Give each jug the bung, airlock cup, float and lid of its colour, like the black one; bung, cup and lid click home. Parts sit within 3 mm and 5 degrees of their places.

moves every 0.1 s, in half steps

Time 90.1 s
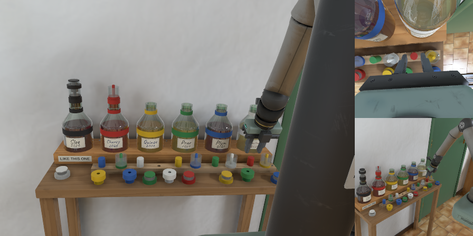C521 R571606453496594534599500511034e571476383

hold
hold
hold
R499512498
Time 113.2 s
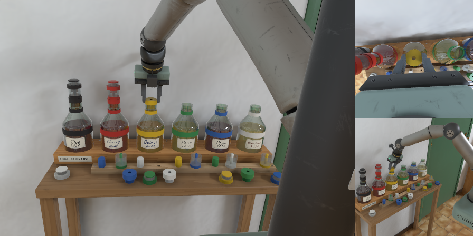C521 R480570469496594535599500511039e518479374

R501544502
R501540502
R501520502
R501502502
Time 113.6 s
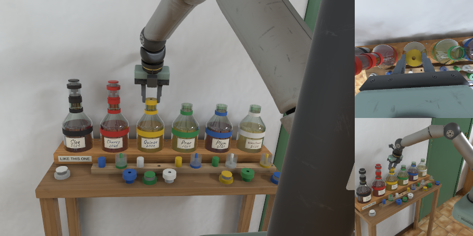C521 R480570469496594535599500511039e518479374

R501498502
hold
hold
R500498500498502499516
hold
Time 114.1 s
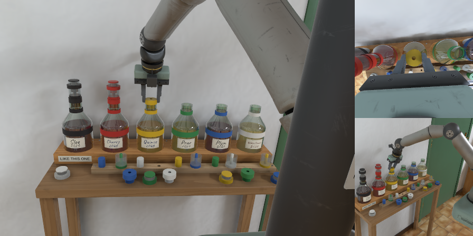C521 R480570470496594535599500510039e518479374

hold
hold
hold
hold
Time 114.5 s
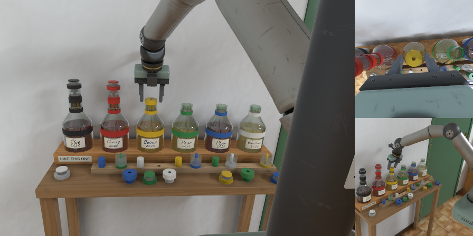C521 R480569470497594534599500510055e518480374

R501498496
R502488479
R510478460
R538480450
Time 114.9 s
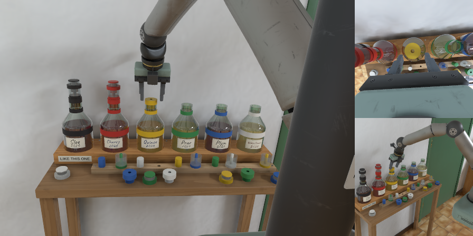C521 R482566464497594534599500510055e520476370

R570486452500500500494
R591496461
R598504471
R598512478
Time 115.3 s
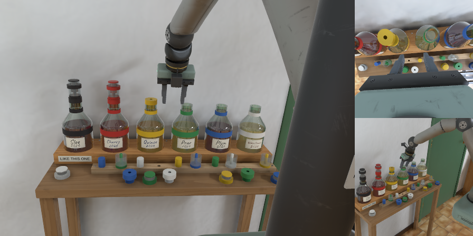C521 R502566456497594534599500510049e530466363

R599514481
R600518485
R600520487
R599524490
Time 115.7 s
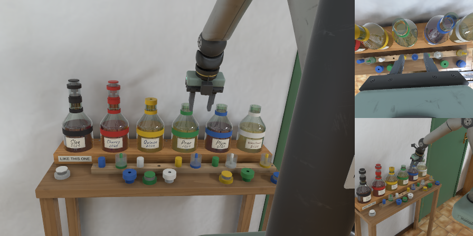C521 R524570453497594534599500510049e540462361

R597526492
R598528494
R598530496
R597534498
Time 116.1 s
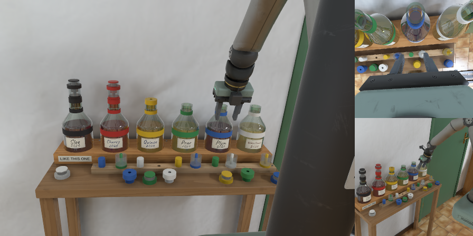C521 R546577452497594534599500510049e550462363

R595538499
R593540500
R592544502
R588548505
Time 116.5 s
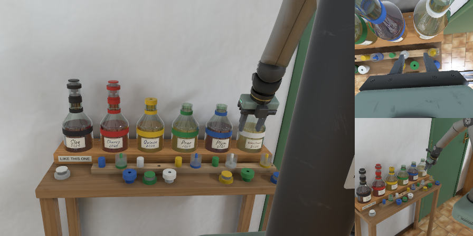C521 R567586452497594534599500510049e561465369

R586554505
R579562508
R568568506
R544560502
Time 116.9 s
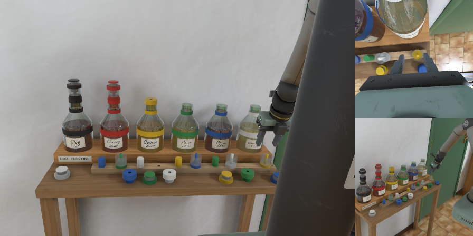C521 R583600453497594534599500510049e575472378

R521542502
R507520502
R500506500
hold
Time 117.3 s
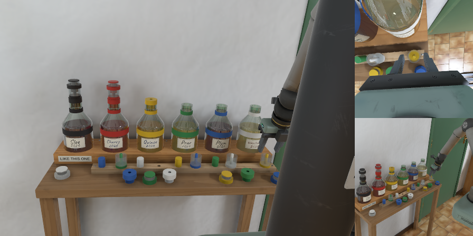C521 R585604453497594534599500510049e579476381

hold
R500520500
R500538500
R500546500
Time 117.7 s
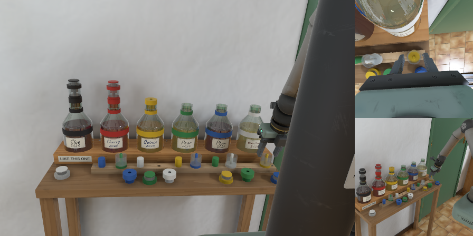C521 R585610454497594534599500510049e580478383

R500544500
R500536500
R500524500
R500512500
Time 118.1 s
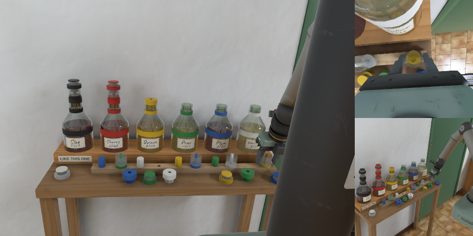C521 R585616454497594534599500510049e583483388

R500508500
hold
hold
R500500500500500500482
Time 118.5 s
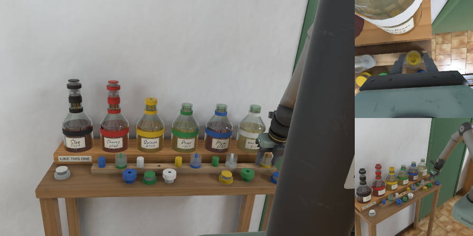C521 R585617454497594534599500510049e583484388

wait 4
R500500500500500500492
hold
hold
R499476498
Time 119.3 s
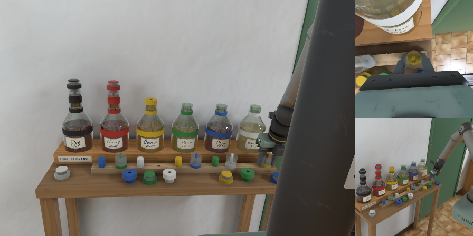C521 R585617454497594534599500510037e583484388

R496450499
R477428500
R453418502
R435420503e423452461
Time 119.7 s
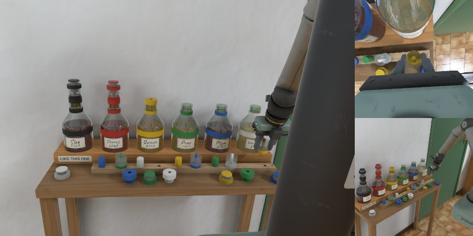C521 R578600454497594534599500510038e575474381

R420430503e420462464
R412438503e422470465
R410442504e428476466
R408444506e435480466
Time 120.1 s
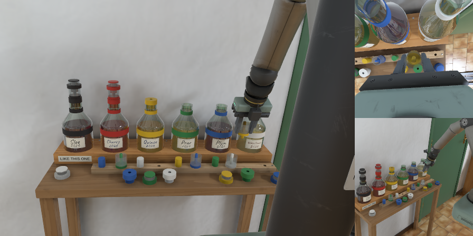C521 R558586454497594534599500510037e558467372

R406448505e440484469
R404450505e447488471
R405452507e451492474
R402454506e454496477
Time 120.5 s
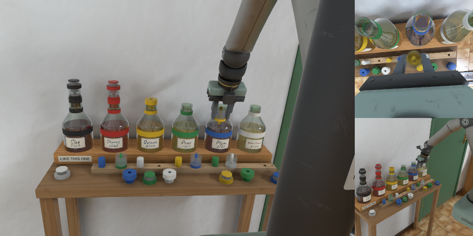C521 R537575456497594534599500510037e546464366

R403456508e457498481
R403456510e458502484
R401458510e459504488
R399460511e459508495
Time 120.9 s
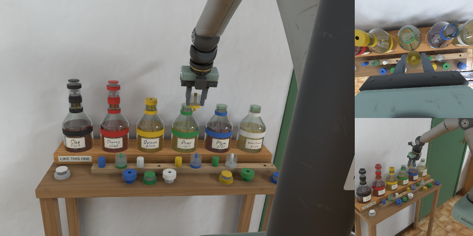C521 R515566458497594534599500510037e536464362

R398462513e459512501
R399466517e458518505
R400470521e456524512
R403478531e452534523
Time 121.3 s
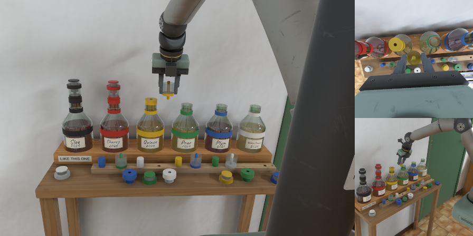C521 R492558462497594534599499510037e526468363

R409486539
R436502540
R468512534
R489510520
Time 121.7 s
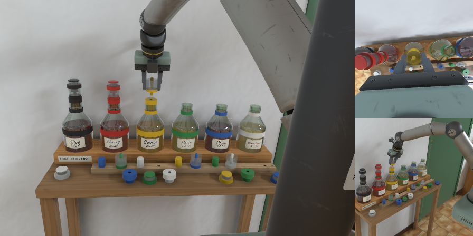C521 R480559469497594534599499510037e518477370

hold
hold
hold
R500508500
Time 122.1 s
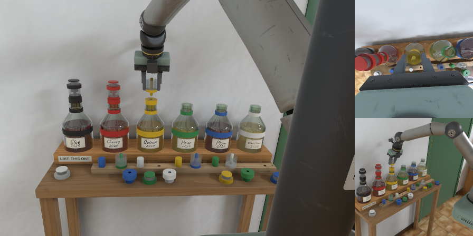C521 R480559470497594534599500510037e518477371

R499518498
R499520498
R500516500
R500518500
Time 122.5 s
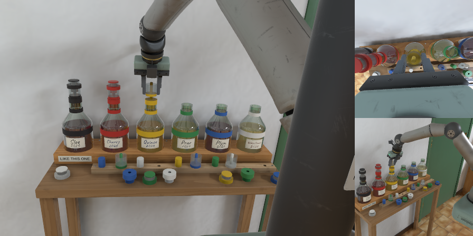C521 R480563470497594534599500510037e517478371

R500524500
R500528500
R500528500
R500532500
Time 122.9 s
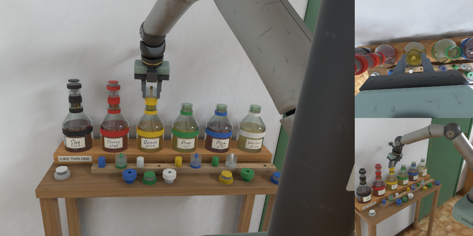C521 R480566469497594534599500510037e517479372

R500540500
R500542500
R500538500
R500520500
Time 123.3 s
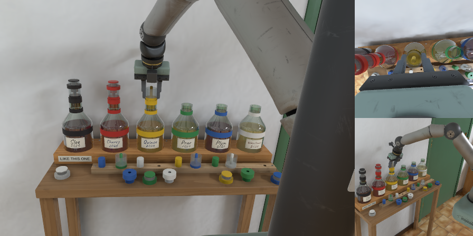C521 R480566470496594535599500510037e517479372

R500502500
R500498500
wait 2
R502496499498500501513
hold
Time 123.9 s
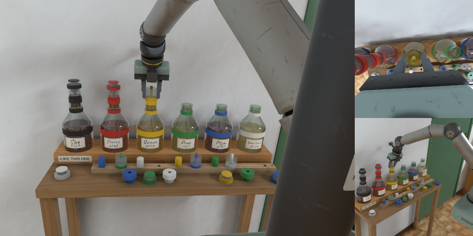C521 R480566470496594535599500510043e517479372

hold
R498502499
R501496489
R502484470
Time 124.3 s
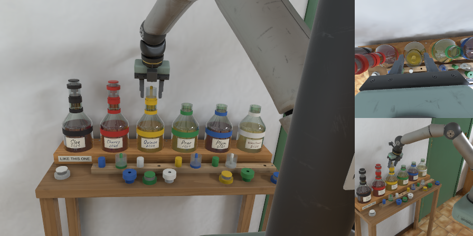C521 R480565469496594534599500510050e518478371

R514488451
R533514437
R547540437500500500484
R552556447
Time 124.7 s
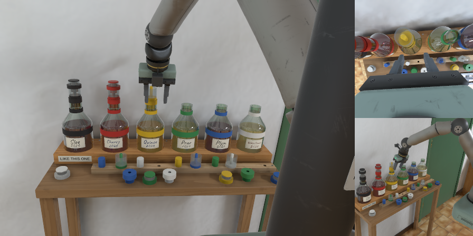C521 R487568456496594534599500510050e522470363

R551568457
R549574466
R547578473
R544582478
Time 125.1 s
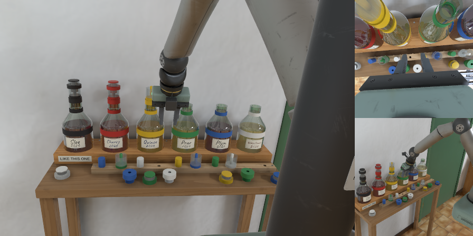C521 R498584448496594534599500510034e524470364

R541586483
R539588489
R530576496
R520554499
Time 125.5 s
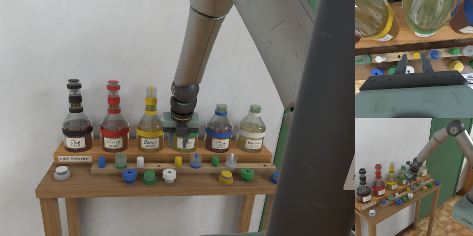C521 R506602446496594534599500510034e523476372

R510530497
R502512499
hold
hold
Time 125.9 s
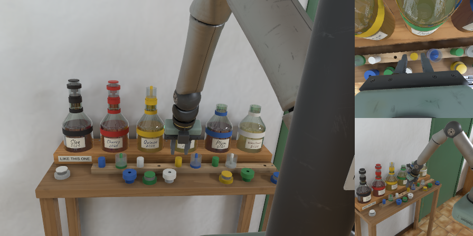C521 R507606446496594534599500510034e523478375

hold
R500512500
R500526500
R501528502
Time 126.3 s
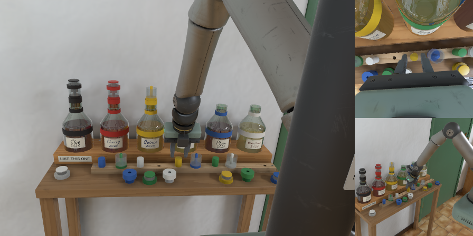C521 R507610446496594534599500510034e522479376

R500522500
R500512500
R500506500
hold
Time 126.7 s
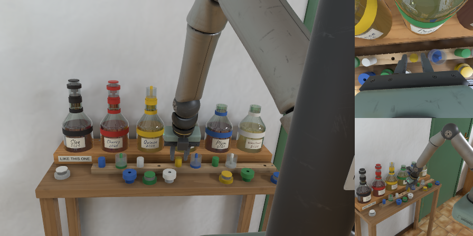C521 R507612446496594534599500510034e521481378

hold
R500502500500500500485
hold
hold
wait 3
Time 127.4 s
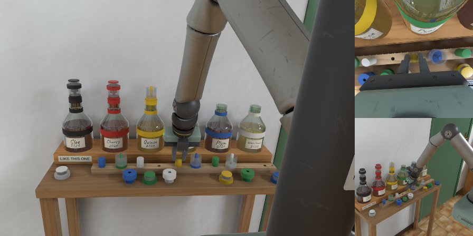C521 R507613446496594534599500510022e521481378

R502476499
R499448498
R494422500
R488404501
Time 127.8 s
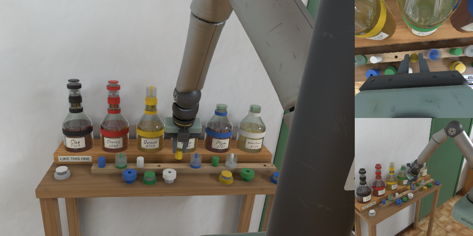C521 R507602446496594534599500510022e524475372

R480394503
R473394507
R466398513
R465402516
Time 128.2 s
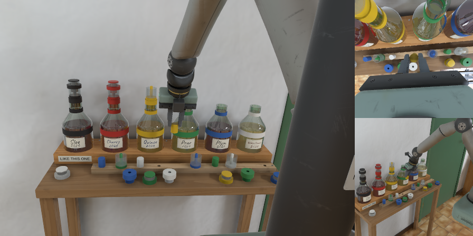C521 R501579447496594534599500510022e527467361

R460404521
R456406530
R452412538
R451418547
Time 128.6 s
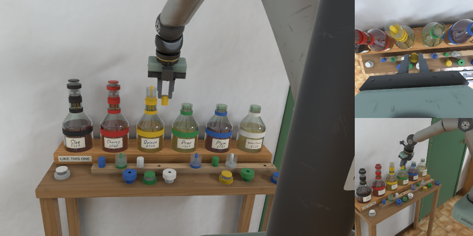C521 R491558453496594534599500510022e527466358

R448430560
R450446568
R464474559
R481496545
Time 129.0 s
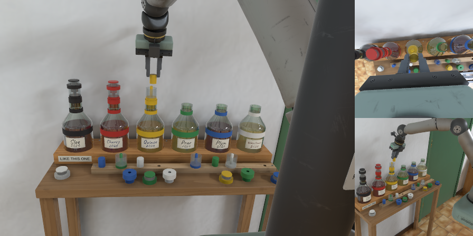C521 R481546466497594534599500510022e522473367

R492504523
hold
R500500500
hold
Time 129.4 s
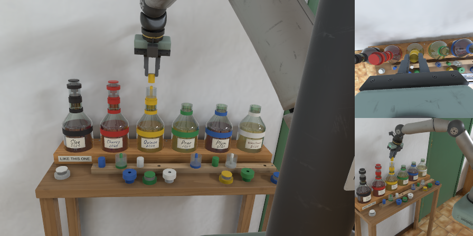C521 R480547469496594534599500510022e521475369

hold
hold
R500508500
R500518500
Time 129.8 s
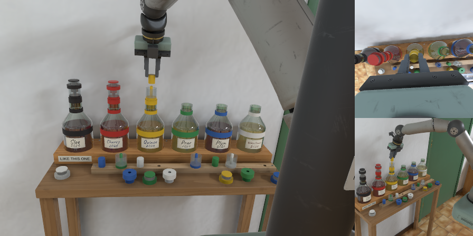C521 R480548470496594534599500510022e521475369

R500522500
R500522500
R500526500
R500530500
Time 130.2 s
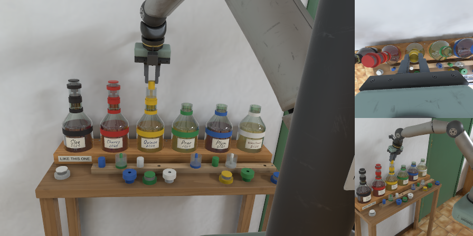C521 R480554470496594534599500510022e520476370

R500524500
R500514500
R500506500
hold
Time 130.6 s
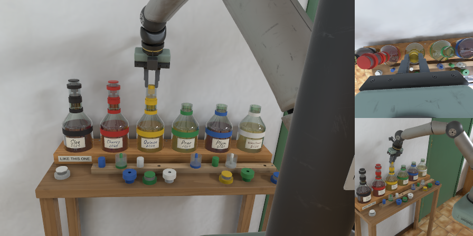C521 R480556470496594534599500510022e519476371

hold
R500500500500500500513
hold
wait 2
R501498498
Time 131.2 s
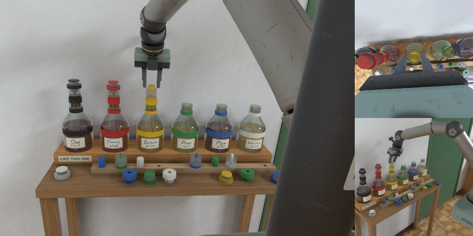C521 R480556469496594534599500510035e519476371

R503488481
R508480461
R529490440e519458449
R556508431499500498511
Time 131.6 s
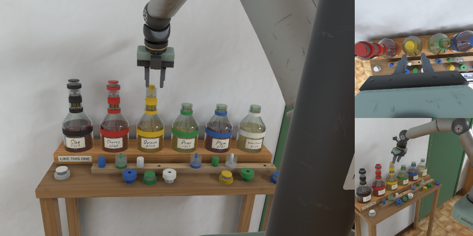C521 R485555460496594534599500510038e522470364

R571526435
R578542445
R581552455
R580554460
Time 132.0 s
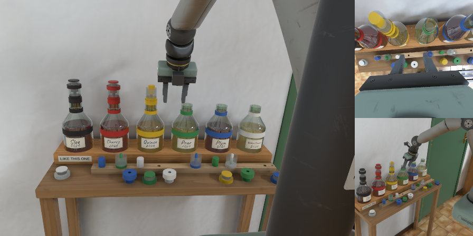C521 R503564448497594534599500510046e531463355

R579558464
R578562466
R575566471
R574568474
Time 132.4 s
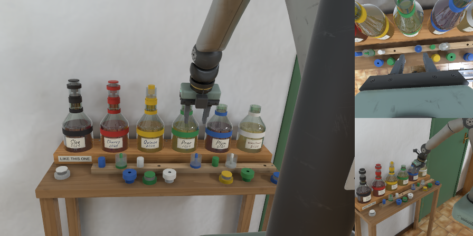C521 R520578441497594534599500511046e537461356

R575572478
R573572480
R572576483
R568578484
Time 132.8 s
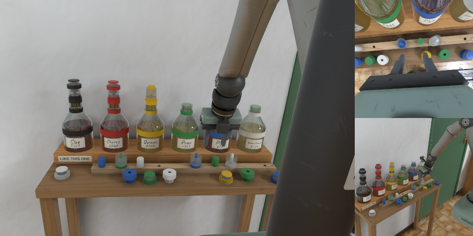C521 R536595437497594534599500510046e543464365

R563582487
R558582491
R540566495
R520544497
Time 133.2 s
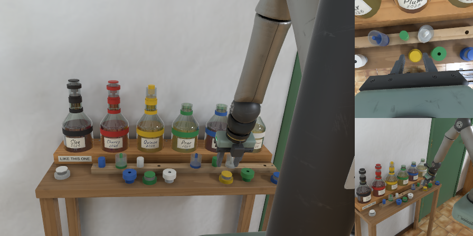C521 R547611435497594534599500510046e552472379

R506522498
hold
hold
hold
R500516500
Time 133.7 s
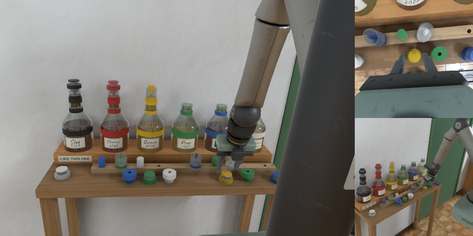C521 R547612435497594534599500510046e553473381

R502530499
R501532502
R500526500
R500516500
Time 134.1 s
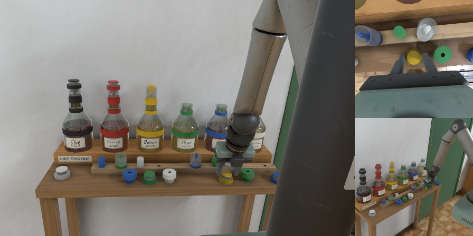C521 R547619435497594534599500510046e553478386

R500508500
hold
hold
R500500500500500500482
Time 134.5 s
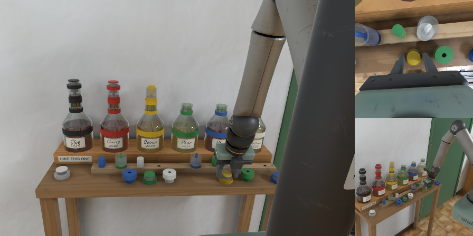C521 R547620435497594534599500510046e553479387

hold
hold
hold
R500500500500500500493
hold
R500500500500500500504
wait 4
R500476500
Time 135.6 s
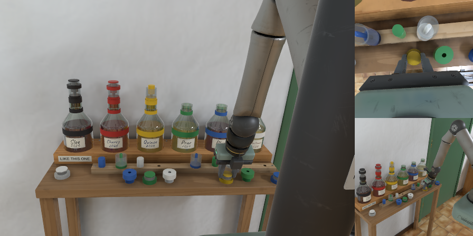C521 R547619435497594534599500510034e553479387

R496450501
R481428505
R466418511
R453414517
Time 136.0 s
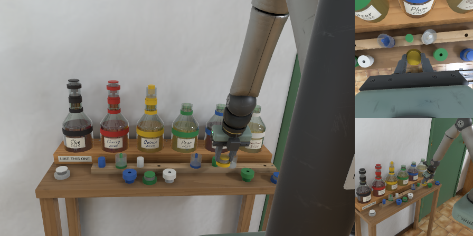C521 R542603437497594534599500510034e549469375

R445416519
R441420520
R440422523
R438424523
